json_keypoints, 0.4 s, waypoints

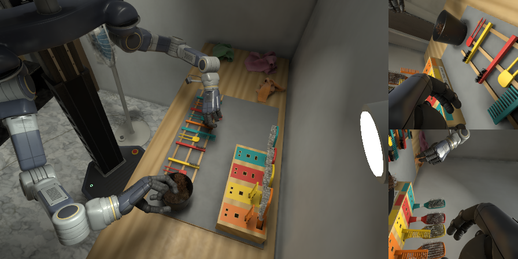R 625 -95 252, 72 51 -47, -37 86 35, 34, tips 15 22 124, 23 71 125, 6 71 125, -10 41 66, -21 39 60. L 483 306 132, 40 16 -90, -39 92 -1, 23, tips 15 -28 125, 24 -65 126, 7 -66 126, -10 -40 66, -22 -39 60. Base. Camera 815 -242 850, -40 49 -78, 75 66 4
{"right": {"points": [538.4, -156.2, 308.8, 635.0, -118.7, 242.6, 614.7, -72.1, 261.6], "thumb": [15.0, 22.0, 124.1], "index": [23.2, 71.3, 124.9], "middle": [6.3, 71.2, 125.0], "ring": [-9.8, 40.6, 66.0], "little": [-21.3, 39.1, 59.6]}, "left": {"points": [434.5, 286.3, 239.8, 474.8, 325.2, 131.6, 491.3, 285.9, 132.0], "thumb": [15.0, -28.0, 124.6], "index": [23.7, -65.5, 125.7], "middle": [6.6, -65.6, 125.7], "ring": [-9.8, -40.4, 66.2], "little": [-21.6, -39.1, 59.7]}, "base": [0.0, 0.0, 0.000]}

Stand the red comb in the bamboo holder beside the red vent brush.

{"right": {"points": [538.9, -156.7, 308.7, 635.5, -119.2, 242.3, 614.9, -72.1, 261.5], "thumb": [14.9, 21.9, 124.5], "middle": [6.3, 71.8, 125.5], "ring": [-9.9, 40.8, 65.4], "little": [-21.2, 39.3, 60.1]}, "left": {"points": [380.9, 370.2, 231.7, 376.6, 388.7, 111.3, 393.6, 349.4, 112.2], "thumb": [15.1, -27.8, 124.6], "ring": [-10.0, -40.0, 66.0], "little": [-21.1, -39.8, 59.6]}, "base": [0.0, 0.4, 0.000]}
